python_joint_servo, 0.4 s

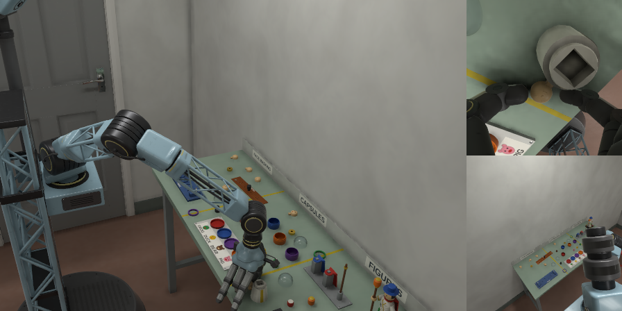R joints 70 58 34 81 142 -54 -57, 554 -610 6, -3 -1 -100, -86 -51 3, 40, tips 0 -33 158, 30 125 156, 0 31 161, -30 123 159. Torso joints 461. Base. Camera 14 -1658 1138, 36 80 -47, 92 -40 2
arm.servo_j([1.230, 1.011, 0.585, 1.406, 2.480, -0.940, -0.994])
arm.gripper.move(0.040)
arm.move_thumb(0.000, -0.033, 0.158)
arm.move_index(0.030, 0.125, 0.156)
arm.move_middle(0.000, 0.031, 0.161)
arm.move_ring(-0.030, 0.123, 0.159)
torso.move(0.461)
base.move(0.000, 0.000, 0.000)

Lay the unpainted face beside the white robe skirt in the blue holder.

arm.gripper.move(0.027)
arm.move_thumb(0.000, -0.027, 0.158)
arm.move_index(0.030, 0.125, 0.157)
arm.move_middle(0.000, 0.022, 0.161)
arm.move_ring(-0.030, 0.125, 0.156)
